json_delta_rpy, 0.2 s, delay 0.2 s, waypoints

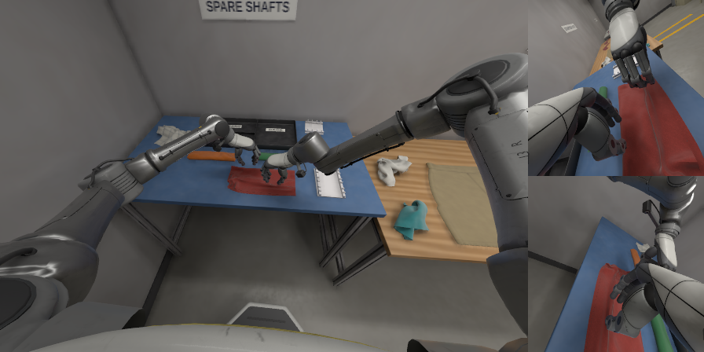R 604 9 79, 2 3 -100, 31 95 4, 31, tips 15 27 134, 25 74 135, 6 76 135, -11 78 132. L 700 128 79, 2 -4 -100, -29 95 -4, 31, tips 15 -28 134, 25 -76 135, 6 -76 134, -11 -77 131. Base. Head 5 48. Camera 136 7 630, 66 6 -75, 9 -100 0

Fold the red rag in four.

{"right": {"position": {"x": -2.9, "y": 28.1, "z": -14.3}, "rotation": {"roll": 0.0, "pitch": 0.4, "yaw": 6.0}, "grip": 0.34, "thumb": {"thumb_x": -0.6, "thumb_y": -3.1, "thumb_z": 0.4}, "index": {"index_x": -0.1, "index_y": 2.7, "index_z": 0.3}, "middle": {"middle_x": 0.0, "middle_y": 0.3, "middle_z": -0.3}, "ring": {"ring_x": 0.0, "ring_y": 0.5, "ring_z": 0.0}}, "left": {"position": {"x": 9.8, "y": -28.5, "z": -13.6}, "rotation": {"roll": 0.5, "pitch": 0.2, "yaw": -5.4}, "grip": 0.34, "thumb": {"thumb_x": -0.7, "thumb_y": 3.3, "thumb_z": 0.6}, "index": {"index_x": 0.0, "index_y": -0.1, "index_z": -0.2}, "middle": {"middle_x": 0.0, "middle_y": -1.3, "middle_z": 0.3}, "ring": {"ring_x": 0.0, "ring_y": 0.1, "ring_z": 0.0}}}
